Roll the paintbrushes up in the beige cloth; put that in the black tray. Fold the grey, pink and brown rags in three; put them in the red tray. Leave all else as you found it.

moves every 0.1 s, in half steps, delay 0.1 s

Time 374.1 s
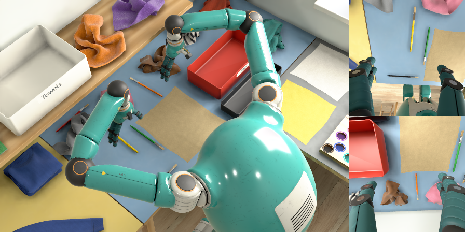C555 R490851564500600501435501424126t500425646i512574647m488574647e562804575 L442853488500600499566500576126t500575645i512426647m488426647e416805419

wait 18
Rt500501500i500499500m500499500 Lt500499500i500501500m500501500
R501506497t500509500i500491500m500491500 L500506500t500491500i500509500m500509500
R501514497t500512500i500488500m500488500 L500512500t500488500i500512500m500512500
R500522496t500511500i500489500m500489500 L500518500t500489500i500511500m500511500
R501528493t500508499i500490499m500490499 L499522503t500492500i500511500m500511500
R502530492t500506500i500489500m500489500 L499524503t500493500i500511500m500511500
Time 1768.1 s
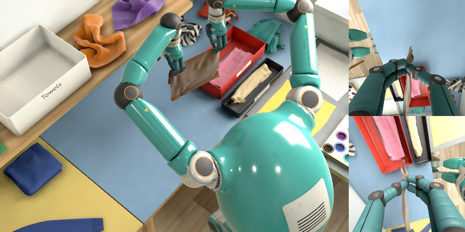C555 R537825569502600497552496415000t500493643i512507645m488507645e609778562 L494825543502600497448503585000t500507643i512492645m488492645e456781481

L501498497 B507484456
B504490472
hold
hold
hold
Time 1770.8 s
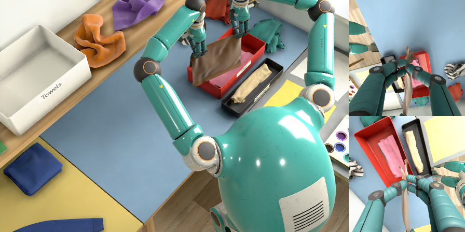C555 R553825585502600497551496414000t500493643i512507645m488507645e621781564 L510825559502600497449503586000t500507643i512492645m488492645e469782500

R508500535500492500500 L514502522500492500500
R507500533500490500500 L515500524500492500500
R507502533500490500500 L517500523500492500500
R508502535500492500500 L517502523500490500500
R508502535502492499500 L515502524502490499500
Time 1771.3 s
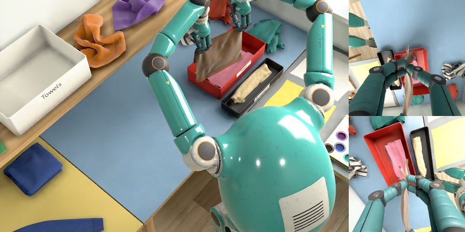C555 R556825594502600497558496419000t500493643i512507645m488507645e620783565 L515826565502600497442504581000t500507643i512492645m488492645e476782505

R506502536503492501500 L515502524502492499500
R505502534500492500500 L514502522500492500500
R507502533500492500500 L516502521501492502500
R508502535500492500500 L517502523501492502500
R508502535501492502500 L517502523500492500500
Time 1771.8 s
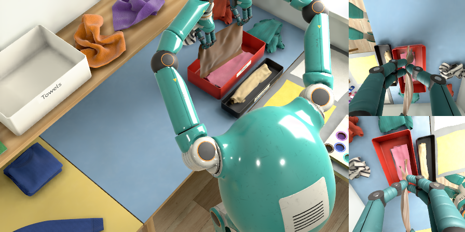C555 R558826604502600497564496423000t500493643i512507645m488507645e616785566 L519826571502600498436503576000t500507643i512492645m488492645e484784509

R505504534501492502500 L515504524500492500500
R505504534502492499500 L515504524500492500500
R505504534502492499500 L515504524500492500500
R507506533500492500500 L517506523500492500500
R507510533500492500500 L517510523502492499500
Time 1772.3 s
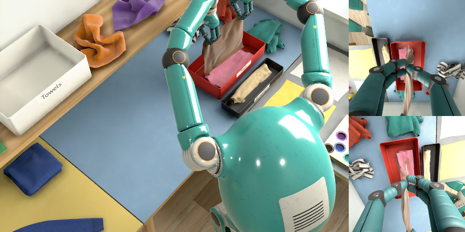C555 R559827613502600498570497428000t500493643i512507645m488507645e612787568 L523827578503600497430504571000t500507643i512492645m488492645e494786513

R507512533502492499500 L515512524502492499500
R505516529502494499500 L514516522500494500500
R504520528501494502500 L513520520501494502500
R502522524501494502500 L508524519501494502500
R498522522504496503500 L502524517504496503500
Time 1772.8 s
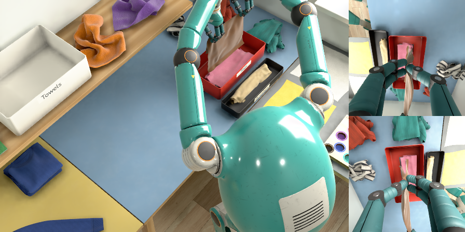C555 R561831621502600498574497433000t500493643i512507645m488507645e608791569 L527832583502600498426503567000t500507643i512492645m488492645e502790516

R492522518505498504500 L494526515505498504500
R488518516506498506500 L490526515507498508500
R484518513507500508500 L485526515507500508500
R486522512507500508500 L484526513507500508500
R490526510506500506500 L488530511506500506500
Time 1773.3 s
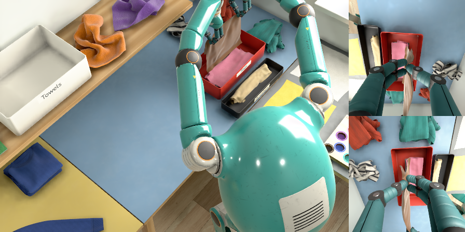C555 R558837626497600502575504434000t500493643i512507645m488507645e608794570 L524839588497600503425496565000t500507643i512492645m488492645e500793517

R490528508506500506500 L491530509505500504500
R493530504e511504503 L494530506
R498530501 L498530501
R505524497 L504528495
R513522491497500499500 L511522492499500498500
